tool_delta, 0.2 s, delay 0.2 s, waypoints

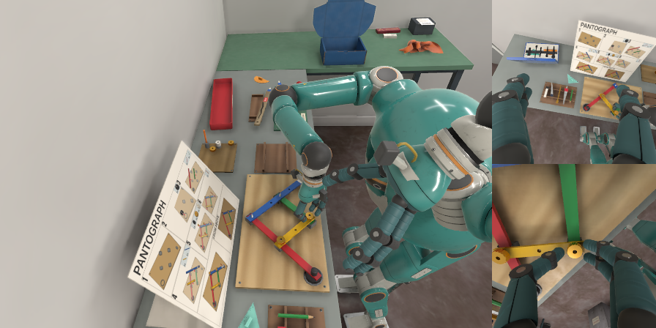R 146 750 575, 0 100 0, 78 0 62, 28, tips 0 -23 146, 12 22 147, -12 22 147. L 121 375 278, -68 74 1, -5 -6 100, 126, tips 0 75 145, 12 -74 147, -12 -74 147. Base. Camera 809, -4 68 73, 100 6 0

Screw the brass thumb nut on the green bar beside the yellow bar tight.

R498500500500500411498t500502500i500498500m500497499 L501500501500501500500 B500500500
